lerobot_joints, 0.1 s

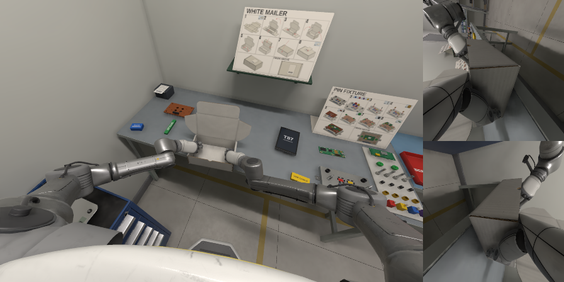R joints 39 33 -84 86 -23 -32 23, 632 -37 829, 75 -16 -64, 16 99 -6, 6, tips 17 44 134, 24 65 133, 7 66 134, -11 66 130. L joints 26 46 -61 91 32 -12 -47, 659 209 831, 77 2 -64, 2 100 5, 8, tips 17 -40 134, 24 -62 134, 7 -67 134, -11 -65 130. Torso joints 856. Base. Head 10 50. Camera 125 14 1550, 63 11 -77, 17 -99 0
{"right_j1.pos": 39.3, "right_j2.pos": 32.6, "right_j3.pos": -83.7, "right_j4.pos": 85.9, "right_j5.pos": -22.6, "right_j6.pos": -32.3, "right_j7.pos": 22.9, "right_grip.pos": 6, "right_thumb_x.pos": 17.4, "right_thumb_y.pos": 43.5, "right_thumb_z.pos": 134.1, "right_index_x.pos": 23.9, "right_index_y.pos": 64.9, "right_index_z.pos": 133.3, "right_middle_x.pos": 6.8, "right_middle_y.pos": 66.2, "right_middle_z.pos": 133.9, "right_ring_x.pos": -11.4, "right_ring_y.pos": 65.6, "right_ring_z.pos": 130.4, "left_j1.pos": 26.3, "left_j2.pos": 46.5, "left_j3.pos": -60.9, "left_j4.pos": 91.4, "left_j5.pos": 31.6, "left_j6.pos": -11.7, "left_j7.pos": -46.8, "left_grip.pos": 8, "left_thumb_x.pos": 16.8, "left_thumb_y.pos": -39.8, "left_thumb_z.pos": 133.9, "left_index_x.pos": 23.8, "left_index_y.pos": -61.5, "left_index_z.pos": 133.7, "left_middle_x.pos": 6.5, "left_middle_y.pos": -67.1, "left_middle_z.pos": 133.6, "left_ring_x.pos": -11.0, "left_ring_y.pos": -64.5, "left_ring_z.pos": 130.4, "t1.pos": 856.0, "forward.pos": 0.0, "left.pos": 0.0, "turn_left.pos": 0.0, "pan.pos": 9.7, "tilt.pos": 50.4}

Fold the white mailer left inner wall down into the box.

{"right_j1.pos": 37.2, "right_j2.pos": 31.8, "right_j3.pos": -81.0, "right_j4.pos": 82.9, "right_j5.pos": -28.2, "right_j6.pos": -28.4, "right_j7.pos": 24.1, "right_grip.pos": 0, "right_thumb_x.pos": 19.4, "right_thumb_y.pos": 63.7, "right_thumb_z.pos": 125.9, "right_index_x.pos": 23.3, "right_index_y.pos": 62.5, "right_index_z.pos": 132.3, "right_middle_x.pos": 6.7, "right_middle_y.pos": 65.5, "right_middle_z.pos": 133.7, "right_ring_x.pos": -11.4, "right_ring_y.pos": 65.1, "right_ring_z.pos": 130.4, "left_j1.pos": 25.7, "left_j2.pos": 45.7, "left_j3.pos": -60.7, "left_j4.pos": 90.0, "left_j5.pos": 30.8, "left_j6.pos": -9.2, "left_j7.pos": -48.2, "left_grip.pos": 0, "left_thumb_x.pos": 18.2, "left_thumb_y.pos": -55.6, "left_thumb_z.pos": 128.4, "left_index_x.pos": 24.3, "left_index_y.pos": -59.9, "left_index_z.pos": 133.2, "left_middle_x.pos": 6.6, "left_middle_y.pos": -67.3, "left_middle_z.pos": 133.6, "left_ring_x.pos": -11.0, "left_ring_y.pos": -64.9, "left_ring_z.pos": 131.1, "t1.pos": 855.6, "forward.pos": 0.0, "left.pos": 0.1, "turn_left.pos": 0.0, "pan.pos": 9.8, "tilt.pos": 50.3}
